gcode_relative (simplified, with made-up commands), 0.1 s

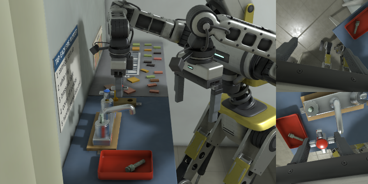R 460 -93 207, 1 0 -100, -58 -82 0, 57. L 478 292 317, 0 0 -100, 0 -100 0, 110. Base. Camera 1023 858 728, -50 -75 -43, -83 56 0

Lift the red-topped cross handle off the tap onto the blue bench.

T1 G91 G1 X-20.4 Y5.8 Z-9.2 A0.0 B0.0 C0.0 S46.8
